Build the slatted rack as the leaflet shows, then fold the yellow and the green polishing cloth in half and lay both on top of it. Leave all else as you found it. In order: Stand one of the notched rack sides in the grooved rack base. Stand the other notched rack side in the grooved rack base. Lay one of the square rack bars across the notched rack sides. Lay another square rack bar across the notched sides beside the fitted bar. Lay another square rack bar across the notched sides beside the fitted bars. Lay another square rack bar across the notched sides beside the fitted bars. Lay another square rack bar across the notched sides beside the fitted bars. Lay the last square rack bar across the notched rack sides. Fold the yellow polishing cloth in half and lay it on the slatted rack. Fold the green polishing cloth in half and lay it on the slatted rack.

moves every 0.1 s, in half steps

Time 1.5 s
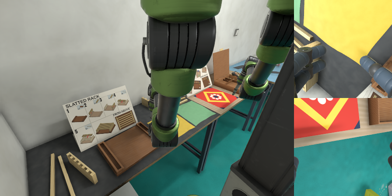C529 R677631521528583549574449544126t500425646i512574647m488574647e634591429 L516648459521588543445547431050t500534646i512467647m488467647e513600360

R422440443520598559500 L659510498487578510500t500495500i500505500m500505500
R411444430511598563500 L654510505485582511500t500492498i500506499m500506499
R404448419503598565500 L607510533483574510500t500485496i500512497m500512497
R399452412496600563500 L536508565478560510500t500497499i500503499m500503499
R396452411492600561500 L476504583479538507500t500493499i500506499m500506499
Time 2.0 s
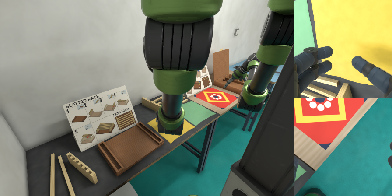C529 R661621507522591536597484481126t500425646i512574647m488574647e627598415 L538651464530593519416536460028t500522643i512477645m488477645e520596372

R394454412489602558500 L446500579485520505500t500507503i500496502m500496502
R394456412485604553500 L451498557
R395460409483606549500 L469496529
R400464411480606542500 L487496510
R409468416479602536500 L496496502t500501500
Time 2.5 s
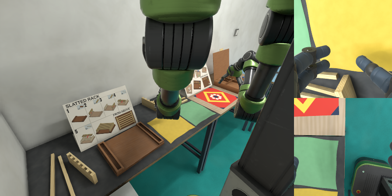C529 R640613490509598515563506423126t500425646i512574647m488574647e617603401 L531651473530595512413533464037t500528646i512474647m488474647e520588387

R424476425477586528500
R442488434476564520500
R462496449480540514500
R479500468
hold
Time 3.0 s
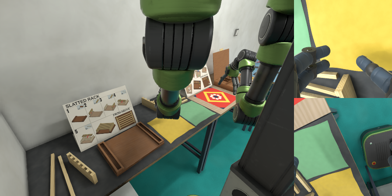C529 R631611480500600501532501405126t500425646i512574647m488574647e613604394 L531651474530595513413533463037t500528646i512474647m488474647e520587387

hold
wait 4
R498498496
R498496495 L498498496
hold
hold
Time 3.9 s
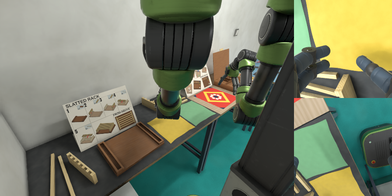C529 R631611479500600500531500405126t500425646i512574647m488574647e613604394 L531651473530595513413533463037t500528646i512474647m488474647e520588387

L498498496
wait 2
B501499501
B504494505
B509486513
B516476523
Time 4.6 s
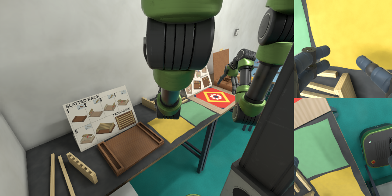C529 R629611481500600501533501405126t500425646i512574647m488574647e614604397 L530650474530594513413533462037t500528646i512474647m488474647e520588388

B523466532
B529458540
B534451546
B538447550
B540444553
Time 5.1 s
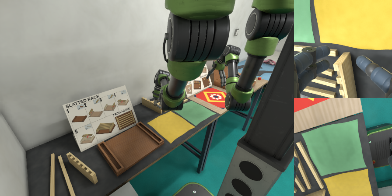C529 R622611509500600500544500410126t500425646i512574647m488574647e617604427 L524651490528595517419533451037t500528646i512474647m488474647e525587405

B540444555
B540445554
B538447552
B535451548
B530456542
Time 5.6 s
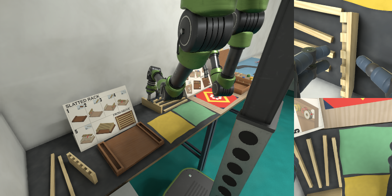C529 R601611551500600500562500421126t500425646i512574647m488574647e614604465 L509651512524595522431532436037t500528646i512474647m488474647e528588426

B525464534
B519472526
B512482518
B505492508
hold
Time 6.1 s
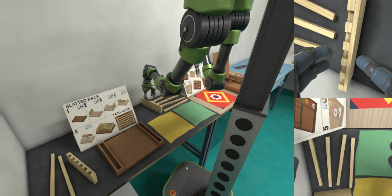C529 R590611567500600500568500427126t500425646i512574647m488574647e610604482 L502651520522595524436532430037t500528646i512474647m488474647e528588435

hold
L510516493 B500499501
L516540497500502500500
L517562499
L511572500t500499500i500501500m500501500
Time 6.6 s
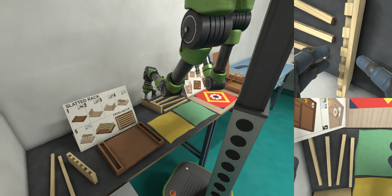C529 R590611566500600500568500427126t500425646i512574647m488574647e610604482 L504655519522595524436533430037t500528646i512474647m488474647e529588436

L505572496t500496499i500503499m500503499
L502566495t500498500i500502500m500502500
L502546495t500496499i500503499m500503499
Lt500501500i500499500m500499500
Lt500501500i500500501m500500501
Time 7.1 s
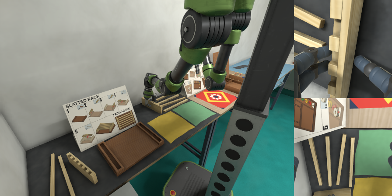C529 R590611566500600500568500427126t500425646i512574647m488574647e610604482 L504667519522595524436533431032t500525645i512476646m488476646e528587438

Lt500497501i500503501m500503501
Li500504500m500504500
Lt500495500i500506499m500506499
Lt500494500i500506500m500506500
Lt500494500i500505500m500505500
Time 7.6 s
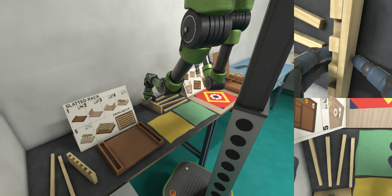C529 R590611566500600500568500427126t500425646i512574647m488574647e610604482 L504667519522595524436533431023t500521646i512481646m488481646e528587438

Lt500495500i500505500m500505500
L499500498t500499500i500501500m500501500
Lt500492496i500507497m500507497
Lt500483492i500513495m500513495
Lt500478489i500518493m500518493
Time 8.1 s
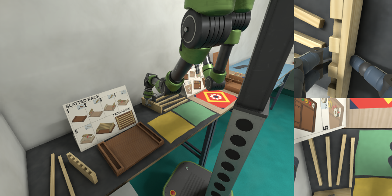C529 R590611566500600500568500427126t500425646i512574647m488574647e610604482 L504667519522595524436533431017t500517645i512483646m488483646e528586438

hold
Lt500480491
hold
hold
L501470497
L501440493
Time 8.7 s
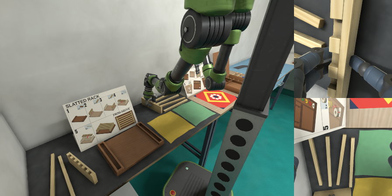C529 R590611566500600500568500427126t500425646i512574647m488574647e610604482 L504667519522595524436533431015t500516644i512484646m488484646e528587438

L501404478
L500384452503502501500
L498398413505502502500
L496424379508504503500
L492458352509504505500
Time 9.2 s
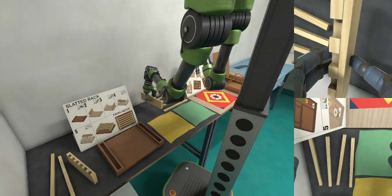C529 R590611566500600500568500427126t500425646i512574647m488574647e610604482 L504649509521594526435533432015t500516644i512484646m488484646e531595425

L493480340509504505500
L494492336504504505500
L496496337502504504500
L496498337499504503500
L499500338496504502500
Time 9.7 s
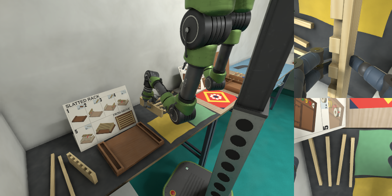C529 R590611566500600500568500427126t500425646i512574647m488574647e610604482 L502647479519594529432534435015t500516644i512484646m488484646e539603397

L496500337493504499500
L494500338490504498500
L486500339489502496500
L478500341489502496500
L463500346492504497500
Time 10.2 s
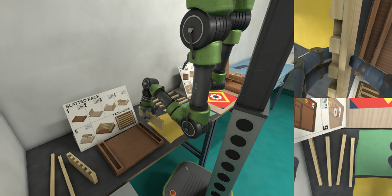C529 R590611566500600500568500427126t500425646i512574647m488574647e610604482 L501647447521595524431532435015t500516644i512484646m488484646e551604377

L449500350494504501500
L429498359496504502500
L413498366496504502500
L396500378496504502500
L381500389497504503500
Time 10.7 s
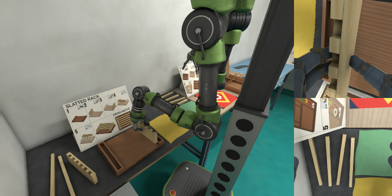C529 R590611566500600500568500427126t500425646i512574647m488574647e610604482 L488647420523595521430531436015t500516644i512484646m488484646e560603376

L370500403497504503500
L363500411
L359498417497504503500
L358500420
L365510425499504503500
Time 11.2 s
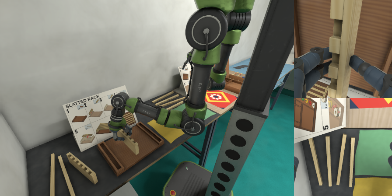C529 R590611566500600500568500427126t500425646i512574647m488574647e610604482 L465647405522595519428530437015t500516644i512484646m488484646e545604385

L381522436
L413538454499502503500
L447546471
L476538487
hold
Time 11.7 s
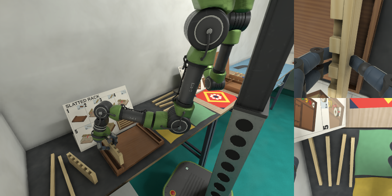C529 R590611566500600500568500427126t500425646i512574647m488574647e610604482 L446654394522596519427529438015t500516644i512484646m488484646e532604386

L499508498
hold
hold
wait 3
L503498501
hold
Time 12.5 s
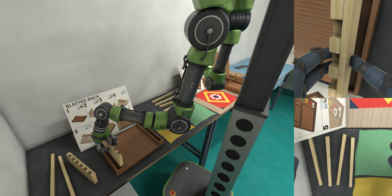C529 R590611566500600500568500427126t500425646i512574647m488574647e610604482 L445656394522596518427528438015t500516644i512484646m488484646e532604386

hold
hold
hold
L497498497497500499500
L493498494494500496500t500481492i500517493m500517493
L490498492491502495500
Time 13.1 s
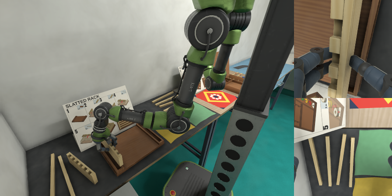C529 R590611566500600500568500427126t500425646i512574647m488574647e610604482 L445656394523596517427528438015t500516645i512484646m488484646e531603387

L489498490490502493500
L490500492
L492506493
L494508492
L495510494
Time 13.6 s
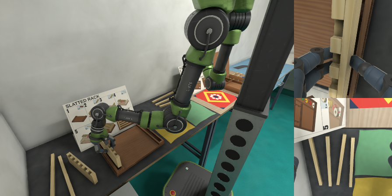C529 R590611566500600500568500427126t500425646i512574647m488574647e610604482 L443657393525596513427528437015t500517645i512484646m488484646e528603387

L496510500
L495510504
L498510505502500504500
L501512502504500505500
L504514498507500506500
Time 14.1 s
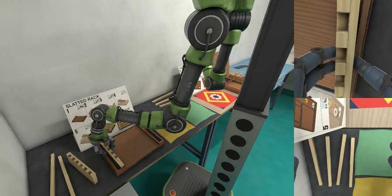C529 R590611566500600500568500427126t500425646i512574647m488574647e610604482 L442659393524596514427528437014t500516645i512485646m488485646e527603387

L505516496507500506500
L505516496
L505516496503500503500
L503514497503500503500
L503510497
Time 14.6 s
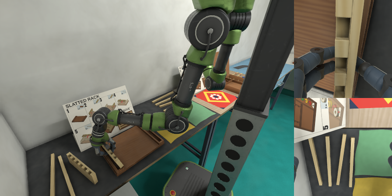C529 R590611566500600500568500427126t500425646i512574647m488574647e610604482 L443662393522596517426528438014t500516645i512485646m488485646e529603386

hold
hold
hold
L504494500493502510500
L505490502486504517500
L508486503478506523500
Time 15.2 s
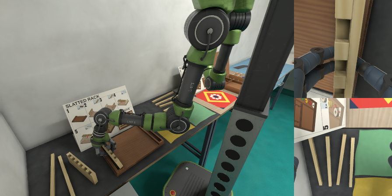C529 R590611566500600500568500427126t500425646i512574647m488574647e610604482 L443663393520597516426526438014t500516645i512485646m488485646e532603386

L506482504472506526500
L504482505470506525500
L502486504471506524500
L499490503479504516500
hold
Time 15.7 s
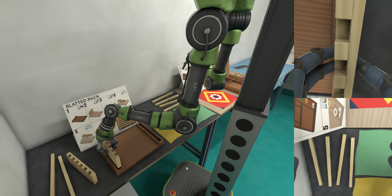C529 R590611566500600500568500427126t500425646i512574647m488574647e610604482 L443660393503600496421500439014t500516645i512485646m488485646e540604386

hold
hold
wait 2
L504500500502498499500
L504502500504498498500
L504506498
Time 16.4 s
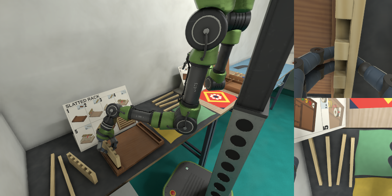C529 R590611566500600500568500427126t500425646i512574647m488574647e610604482 L443660393502600495421499439014t500516645i512485646m488485646e540604386

L499508498
L497508499
L495508504
L496510506m500515494
L500510504503500503500
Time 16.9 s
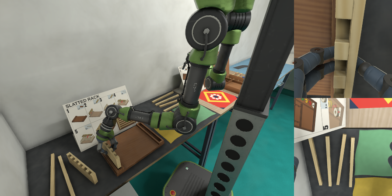C529 R590611566500600500568500427126t500425646i512574647m488574647e610604482 L443662394503600496421500438014t500516645i512485646m488485646e539604387

L502510499507500506500
L505512496
L505512496507498506500
L503514497
L503514497503500503500
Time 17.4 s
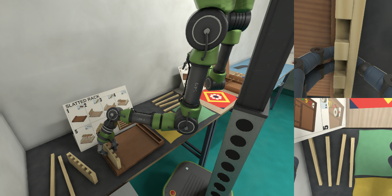C529 R590611566500600500568500427126t500425646i512574647m488574647e610604482 L443664394500600499421499438014t500516645i512485646m488485646e541604386

L503512497
L504506498
hold
hold
Lt500488495i500510496m500509496
L502494499t500498499i500502499m500502499
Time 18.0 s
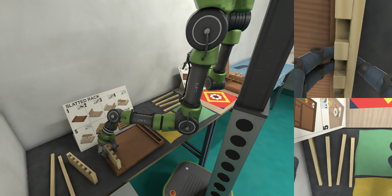C529 R590611566500600500568500427126t500425646i512574647m488574647e610604482 L443666393499600500421499438015t500517645i512484646m488485646e542604386

L502472499t500501500i500499500m500499500
L501446497t500502500i500498500m500497500
L495410494502498499500t500503500i500497500m500496500
L483392486505494496500t500500499i500500499m500500499
L450410468510486489500t500507500i500493500m500493500
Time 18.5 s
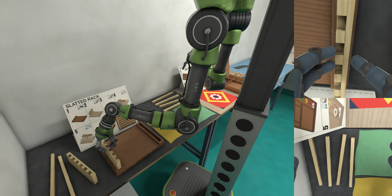C529 R590611566500600500568500427126t500425646i512574647m488574647e610604482 L442653392500600502422501437021t500519645i512482646m488482646e541604386

L417444448515478480500t500508500i500492500m500492500
L389478430522470475500t500508501i500492501m500492501
L376498420525468473500
L374506417528466474500
L380510420527468477500
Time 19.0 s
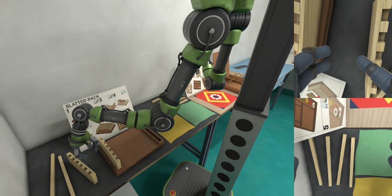C529 R590611566500600500568500427126t500425646i512574647m488574647e610604482 L423650381513598516436521426037t500528645i512474647m488474646e513599385

L408518438521474484500
L442526458513484490500
L473524479
L490514492502496499500
hold
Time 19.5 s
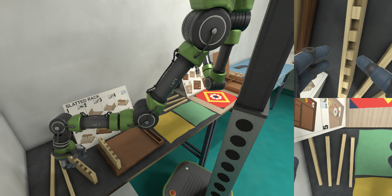C529 R590611566500600500568500427126t500425646i512574647m488574647e610604482 L410654373519594527447533422037t500528645i512474647m488474646e495590380

hold
hold
hold
L499516503
L498534505500502500500
L498552505
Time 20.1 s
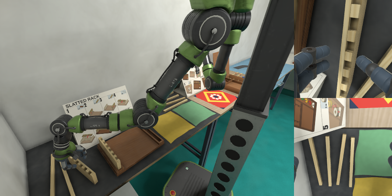C529 R590611566500600500568500427126t500425646i512574647m488574647e610604482 L410657374519594527447533422037t500528645i512474647m488474646e495590380

L500558504
L501558502t500496499i500503499m500502499
L503552501t500498500i500502500m500502500
L504536500t500496499i500503499m500503499
L502520499t500500501i500500501m500501501
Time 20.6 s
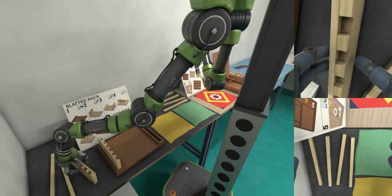C529 R590611566500600500568500427126t500425646i512574647m488574647e610604482 L410667374519594527447533422032t500525645i512476646m488476646e493588380

Lt500497500i500502500m500501500
L502500499i500503501m500502501
Lt500495500i500505500m500504500
Lt500496500i500505500m500504500
Lt500496500i500505500m500505500
